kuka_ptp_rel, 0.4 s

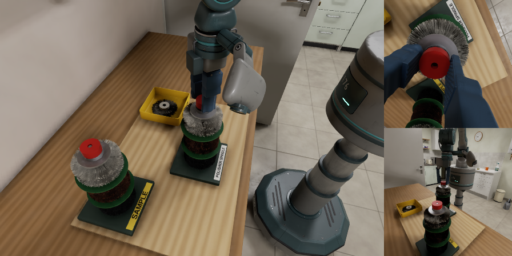R joints -22 45 86 1 49 -11, 608 242 1105, -1 1 -100, -54 84 1, 34. Torso joints 387. Camera 604 626 1443, 7 -67 -74, -99 -11 1

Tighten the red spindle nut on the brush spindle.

PTP_REL {A1 0.20, A2 1.28, A3 -2.59, A4 -0.59, A5 0.80, A6 48.99}
GRIP(0.1)
